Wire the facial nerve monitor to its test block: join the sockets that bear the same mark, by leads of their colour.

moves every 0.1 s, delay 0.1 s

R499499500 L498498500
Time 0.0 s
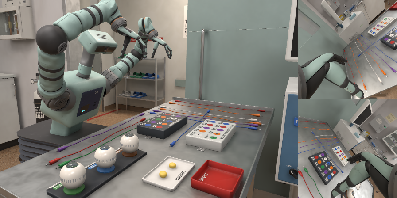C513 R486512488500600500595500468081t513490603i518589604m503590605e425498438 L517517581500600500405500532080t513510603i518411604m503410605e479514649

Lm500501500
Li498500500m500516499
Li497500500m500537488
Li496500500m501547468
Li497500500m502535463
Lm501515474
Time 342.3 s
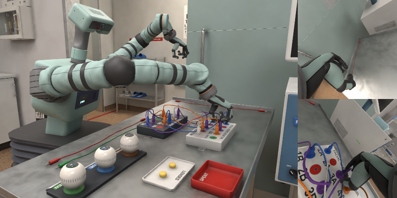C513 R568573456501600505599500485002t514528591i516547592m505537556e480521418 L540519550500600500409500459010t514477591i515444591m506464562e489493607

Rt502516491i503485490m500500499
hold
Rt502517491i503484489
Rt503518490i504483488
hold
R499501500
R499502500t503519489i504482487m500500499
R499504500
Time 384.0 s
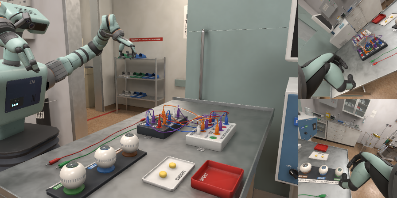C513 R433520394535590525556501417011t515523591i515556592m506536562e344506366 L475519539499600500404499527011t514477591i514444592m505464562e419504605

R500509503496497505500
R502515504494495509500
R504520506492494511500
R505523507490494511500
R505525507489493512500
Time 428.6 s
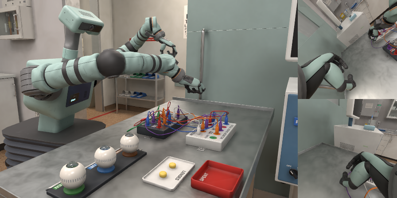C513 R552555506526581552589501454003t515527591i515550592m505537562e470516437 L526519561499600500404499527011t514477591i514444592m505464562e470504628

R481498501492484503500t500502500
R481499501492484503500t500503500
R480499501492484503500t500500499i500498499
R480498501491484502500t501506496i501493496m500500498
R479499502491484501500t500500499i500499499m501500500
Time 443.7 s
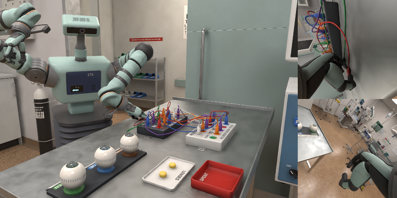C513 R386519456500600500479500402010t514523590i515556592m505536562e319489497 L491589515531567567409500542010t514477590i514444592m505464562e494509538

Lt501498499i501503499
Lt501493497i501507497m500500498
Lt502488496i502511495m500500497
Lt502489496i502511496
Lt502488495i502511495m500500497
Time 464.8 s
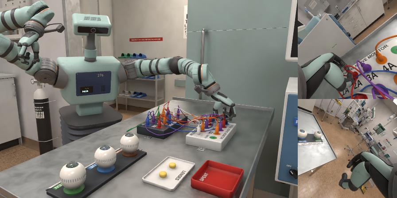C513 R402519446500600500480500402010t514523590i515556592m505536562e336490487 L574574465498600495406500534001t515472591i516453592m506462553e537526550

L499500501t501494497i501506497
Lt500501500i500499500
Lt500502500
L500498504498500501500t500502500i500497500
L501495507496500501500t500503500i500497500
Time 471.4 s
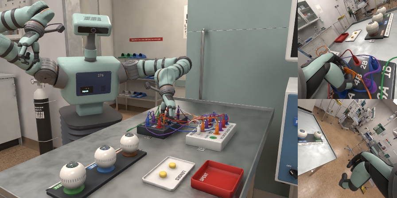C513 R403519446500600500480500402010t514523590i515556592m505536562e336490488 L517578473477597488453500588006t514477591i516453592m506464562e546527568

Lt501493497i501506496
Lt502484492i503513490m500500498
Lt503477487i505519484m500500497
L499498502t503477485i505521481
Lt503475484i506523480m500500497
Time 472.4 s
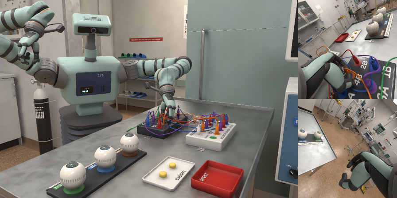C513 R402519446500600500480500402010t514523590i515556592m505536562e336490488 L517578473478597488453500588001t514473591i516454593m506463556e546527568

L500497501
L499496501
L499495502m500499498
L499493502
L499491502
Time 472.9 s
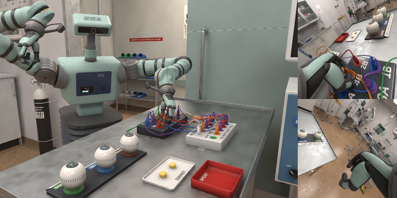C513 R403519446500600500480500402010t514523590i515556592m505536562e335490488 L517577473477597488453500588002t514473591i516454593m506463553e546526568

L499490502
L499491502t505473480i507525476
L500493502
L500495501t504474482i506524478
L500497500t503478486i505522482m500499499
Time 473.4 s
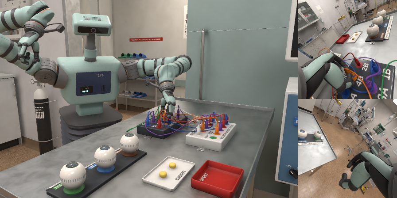C513 R402519446500600500480500402010t514523590i515556592m505536562e335490488 L517573474477597488453500588002t513473591i516454594m506462553e546525568

Lt503482490i504519486m500499498
Lt503485493i503516489
Lm500501500
Lt504485492
L500501501
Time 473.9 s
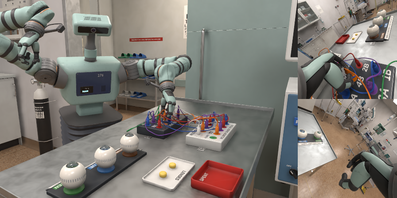C513 R403519446500600500480500402010t514523590i515556592m505536562e336490488 L517573474477597488453500588002t513473591i516454594m506462551e546525568

L500503501
L499503501
L499503501
L499503502
L500502502t504482491i504518486m500500501
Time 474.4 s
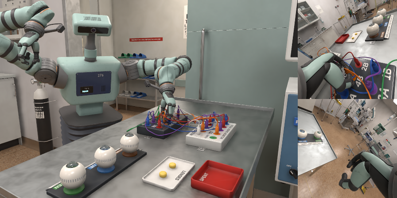C513 R403519446500600500480500402010t514523590i515556592m505536562e336490488 L517575473478597488453500588001t513473591i516454594m506463552e546526568

L500501502t504480489i505520484
Lt504478486i505522481
Lt505475484i506523479
Lt505473482i507525476
Lt506473481i507526475
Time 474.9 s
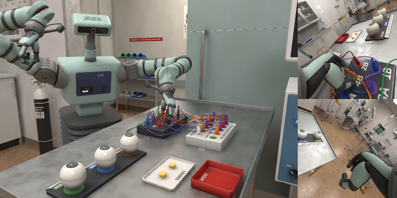C513 R403519446500600500480500402010t514523590i515556592m505536562e336490487 L517576473478597488453500588001t513473591i516454594m506463553e546526568

L499500502
L499502502
L499503502
L500504502
L500505502
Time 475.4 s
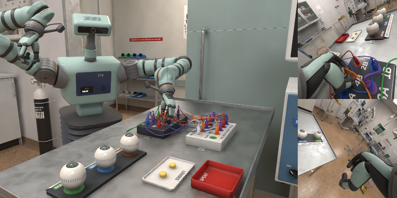C513 R402519446500600500480500402010t514523590i515556592m505536562e336490488 L517577473478597487453501588001t513472591i516454594m506463553e546526568

L499506502
L499507502
L500507501
L500505502
L500505502
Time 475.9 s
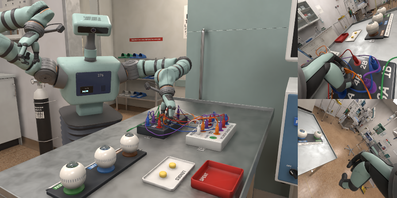C513 R402519446500600500480500402010t514523590i515556592m505536562e336490487 L517578473478597487453501588001t514472591i516454594m506463553e546527568

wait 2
L500503502t505474482i506525477
L500501502t503483490i504515487m500500503
Lt501497498i500498495m500502506
Lt501505500i499489498m500502507
L500500501t501507500i499489498m500500503
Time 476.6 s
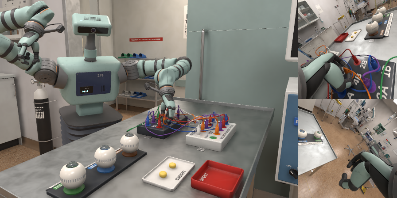C513 R402519446500600500480500402010t514523590i515556592m505536562e336490487 L517578474478597488453500588002t514473590i515450591m506464558e546527568

Lt501507501i499491501m500499504
Lt500503500i499497500
hold
Lt500499500i500501500
hold
L500496501
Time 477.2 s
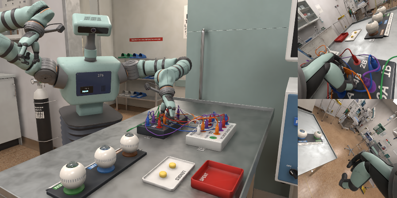C513 R402519446500600500480500402010t514523590i515556592m505536562e336490488 L517579474477597488453500588012t515478591i514443591m506463562e546527568

L500491501
L500483501
L499474501
L497469505501499498500i500501500
L493467511504496493500t500496498i501504498m500500499
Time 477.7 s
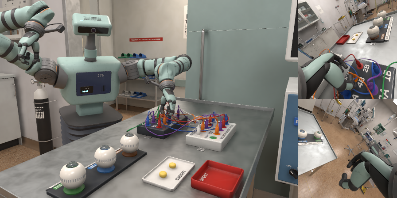C513 R403519446500600500480500402010t514523590i515556592m505536562e336490488 L517569474479597488452500588011t515478591i514443591m506463562e546522569

L490470515507494489500t500499499i500502499m499500500
L488476518508493488500i500500501
L487483519509492487500t500501501m500500501
L487488521510492487500t500501501
L487491522510492487500
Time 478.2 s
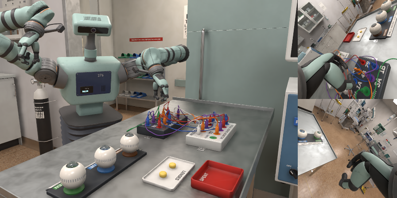C513 R402519446500600500480500402010t514523590i515556592m505536562e336490487 L511557485504600503440500580010t515477590i515445592m505464562e541509564

L487494523510492488500
L486496523511492488500
L486498523512492488500
L486503524512492488500
L487509524512492489500
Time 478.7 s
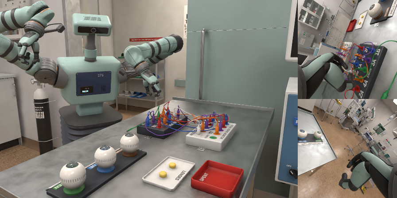C513 R402519446500600500480500402010t514523590i515556592m505536562e336490488 L505556497523595522430500571010t515477591i515445592m505463562e530497556

L488518524512492489500
L488528523512493490500
L490533519510494492500
L493532513507495494500
L496527509505497496500
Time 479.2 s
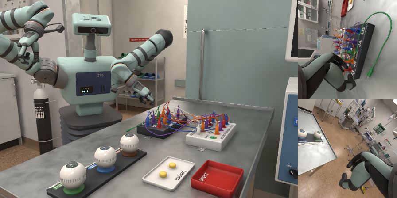C513 R402519446500600500480500402010t514523590i515556592m505536562e336490487 L500571508534584543421501562010t515477591i515445592m505463562e516494543

L497520506
L499511504501499500500
hold
L500500502
hold
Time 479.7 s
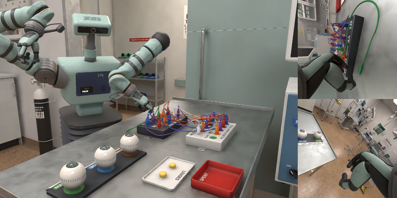C513 R402519446500600500480500402010t514523590i515556592m505536562e336490488 L499577510535582546420500561010t515477591i515445592m505463562e514497539

L500499501
L500500500501500499500
L501503501504501497500
L502508501507501495500
L502514501509501493500
L502517500509501493500e490518483
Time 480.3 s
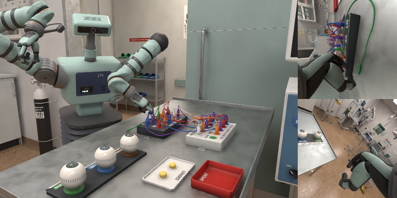C513 R402519446500600500480500402010t514523590i515556592m505536562e336490488 L500580510540576552421500561010t515477591i515445592m505463562e510500534

L502517500507501495500
L502515501505501496500
L504514501i500498500
L503508500
Lt500499500i500498500
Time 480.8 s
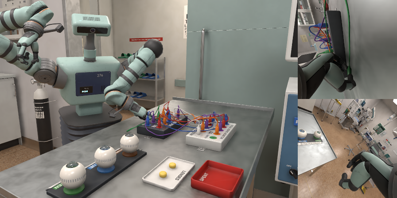C513 R402519446500600500480500402010t514523590i515556592m505536562e336490487 L500588510547567558422501563009t514477590i515447591m505463562e506506529

hold
Lt501497500i500502500
Lt501495500i501504500
hold
Li501504500
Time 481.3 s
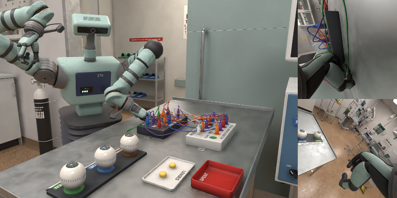C513 R402519446500600500480500402010t514523590i515556592m505536562e336490487 L500588509547567558422500563003t514473590i515450591m505463562e506506529

Li500504501
Lt501499499i500502499
Lt501492495i501508495m500500498
Lt502485491i503513491m500500497
Lt502484491i503515490
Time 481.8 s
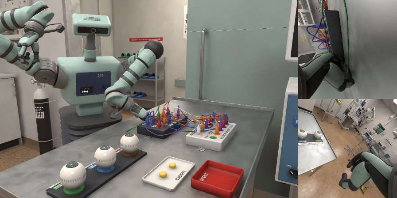C513 R402519446500600500480500402010t514523590i515556592m505536562e336490487 L501589509546567558422500563001t514472589i515452591m505463561e506506529

Lt503483491i504516490m500500497
Li504517490
Lt503482490m500500497
hold
hold
L502491502498499502500m500500498
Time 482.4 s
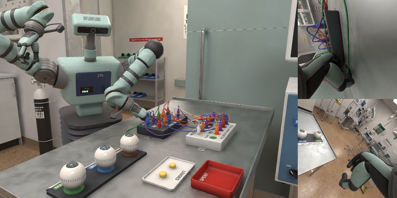C513 R402519446500600500480500402010t514523590i515556592m505536562e336490487 L501588509546567558422500562001t514472590i515452591m506463556e506506529

L504480500495498504500
L507471496491498506500t502484490i503515489m500500498
L512466490488497508500t503482489i504515488m500499498e527486526
L517465485487496510500t503481488i504516487
L521466482487496510500t503480488i504518487
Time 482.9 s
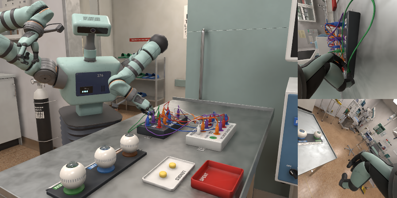C513 R402519446500600500480500402010t514523590i515556592m505536562e336490487 L504576506536579549419500559001t515472591i516453592m506463553e518498541

L522468480486496509500
L522470479485497509500
L523472478485497509500
L525475476485497509500
L526478475485496509500
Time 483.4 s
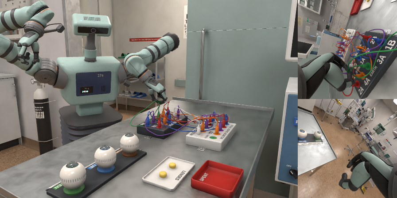C513 R402519446500600500480500402010t514523590i515556592m505536562e336490487 L516561492517595527415499553002t515472591i515453592m506462553e530498555

L527482474485496508500
L527484473484497508500
L527486473484497508500
L527489473484497508500
L528492471484497507500
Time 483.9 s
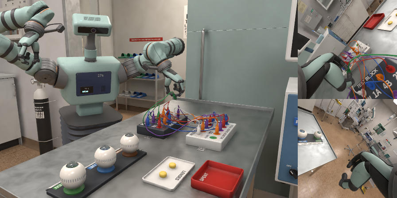C513 R402519446500600500480500402010t514523590i515556592m505536562e336490487 L530552476499600500412499547002t515472591i515453592m506462553e536505559

L529495470484497507500
L529497470484496507500
L529499469483496507500
L529502469483497507500
L528506470483497507500
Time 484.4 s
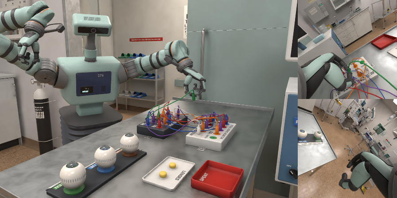C513 R403519446500600500480500402010t514523590i515556592m505536562e336490488 L547550458486595471409499541002t515472591i515453592m506462553e538514555

L527510470483496506500
L524517472483496506500
L521524476483497506500
L515528483486497504500
L509529489489498503500
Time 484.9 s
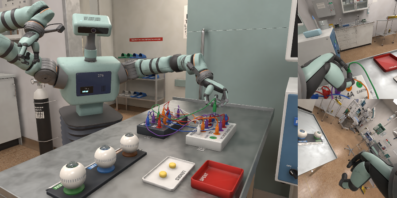C513 R403519446500600500480500402010t514523590i515556592m505536562e335490488 L561559442478580444407499536002t515472591i515453592m506462553e537527550

L503524495492499502500
L500517499496499501500t502481489i504517488
L498508501t502485492i503513492m500500499
L498502501499500500500t501489495i502510495
hold
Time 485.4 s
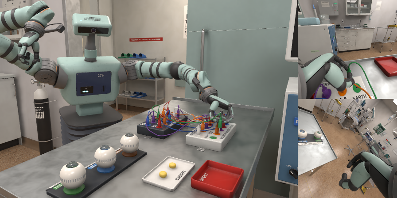C513 R402519446500600500480500402010t514523590i515556592m505536562e335490488 L562568439477574436406500534002t515472591i515453592m506462553e538533549

Li502510494
hold
L499498502
L498498501
L495500500
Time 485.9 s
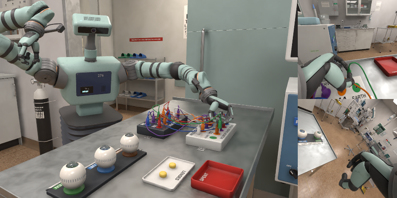C513 R403519446500600500480500402010t514523590i515556592m505536562e335490488 L562568439477573436406500534001t515472591i516453593m506462552e537533549

L491502499501500499500
L488503498501500498500
L488503497501500498500
L491504498501500498500
L494505500e496500495
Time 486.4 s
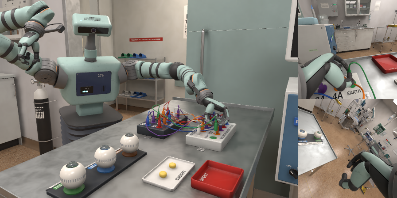C513 R402519446500600500480500402010t514523590i515556592m505536562e336490488 L557571437479575437406502534001t514472591i516453593m506462552e536534548

L497505501
L499504502
L499504502
L499503501
hold
